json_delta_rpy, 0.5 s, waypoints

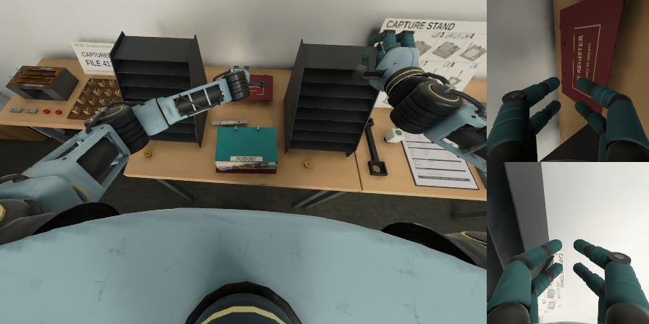R 553 -299 335, 99 0 -17, 17 0 99, 14, tips 19 -15 131, 19 15 131, -19 15 131, -19 -15 131. L 661 45 122, 78 -1 -62, -62 1 -78, 20, tips 19 18 131, 19 -18 131, -19 -18 131, -19 18 131. Base. Head 4 67. Camera 112 2 614, 39 3 -92, 6 -100 0

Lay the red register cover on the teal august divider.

{"right": {"position": {"x": 0.2, "y": -0.1, "z": -0.1}, "grip": 0.13, "middle": {"middle_x": 0.0, "middle_y": 0.0, "middle_z": -0.1}, "ring": {"ring_x": 0.0, "ring_y": -0.3, "ring_z": -0.2}}, "left": {"position": {"x": -21.9, "y": -21.1, "z": -86.3}, "rotation": {"roll": -0.1, "pitch": 5.8, "yaw": 0.0}, "thumb": {"thumb_x": 0.0, "thumb_y": 0.4, "thumb_z": 0.0}, "index": {"index_x": 0.0, "index_y": 0.0, "index_z": -0.1}, "middle": {"middle_x": 0.0, "middle_y": 0.0, "middle_z": -0.1}, "ring": {"ring_x": 0.0, "ring_y": 0.6, "ring_z": -0.1}}, "base": {"forward": -0.1, "left": 0.0, "turn_left": 0.0}}
